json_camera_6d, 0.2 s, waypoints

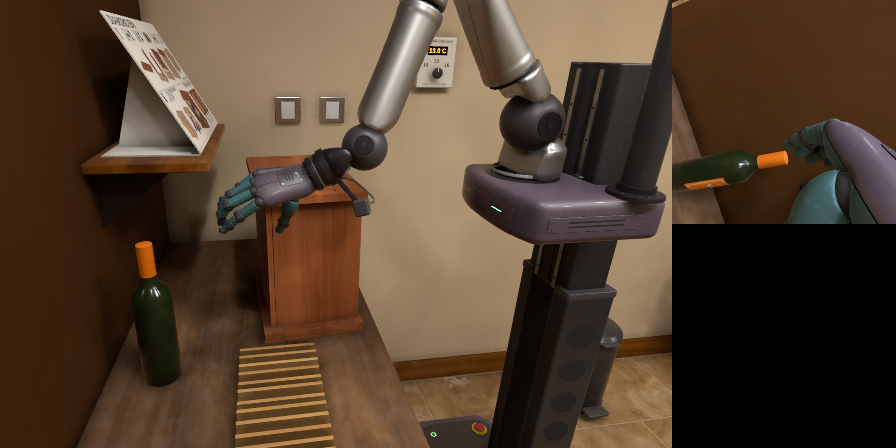R -144 4 762, -53 60 60, -77 -5 -63, 95, tips 15 -8 124, 21 102 125, 4 102 125, -13 102 122, -28 100 105. Base. Camera 631, 2 -93 -37
{"arm": {"position": [-0.144, 0.004, 0.762], "rotation": [0.354, 0.795, -0.492, -0.771, -0.049, -0.634], "gripper": 0.095, "thumb": [0.015, -0.008, 0.124], "index": [0.021, 0.102, 0.125], "middle": [0.004, 0.102, 0.125], "ring": [-0.013, 0.102, 0.122], "little": [-0.028, 0.100, 0.105]}, "base": [0.000, 0.000, 0.000]}

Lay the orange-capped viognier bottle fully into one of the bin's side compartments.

{"arm": {"position": [-0.149, 0.015, 0.767], "rotation": [0.240, 0.731, -0.639, -0.862, -0.143, -0.487], "gripper": 0.095, "thumb": [0.015, -0.007, 0.124], "index": [0.021, 0.102, 0.125], "middle": [0.004, 0.102, 0.125], "ring": [-0.012, 0.102, 0.122], "little": [-0.028, 0.102, 0.104]}, "base": [0.000, 0.000, 0.000]}
